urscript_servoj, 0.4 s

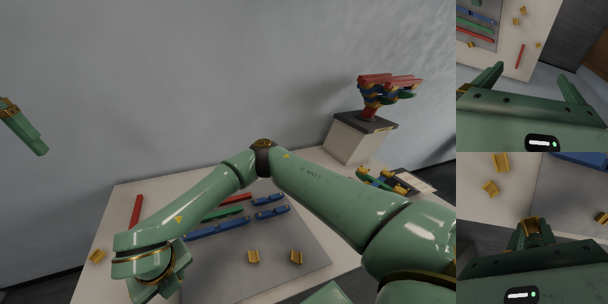R joints 84 2 -99 113 -138 105 61, 284 51 126, 1 0 -100, 32 -95 1, 31. L joints 142 41 -116 90 163 -119 84, 471 250 440, 0 0 -100, 0 100 0, 110. Torso joints 350. Base. Head -23 38. Camera 142 -33 599, 73 -31 -62, -39 -92 0
servoj([1.4730, 0.0380, -1.7244, 1.9752, -2.4098, 1.8309, 1.0630]) # right
rq_move(183) # right
servoj([2.4709, 0.7160, -2.0189, 1.5720, 2.8479, -2.0790, 1.4625]) # left
rq_move(0) # left
set_torso([0.350])
set_base([0.000, 0.000, 0.0000])
set_head([-0.4003, 0.6622])

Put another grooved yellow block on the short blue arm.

servoj([1.5625, 0.3226, -1.6311, 2.1654, -2.3371, 1.9106, 1.1387]) # right
rq_move(206) # right
servoj([2.4710, 0.7152, -2.0194, 1.5715, 2.8484, -2.0796, 1.4628]) # left
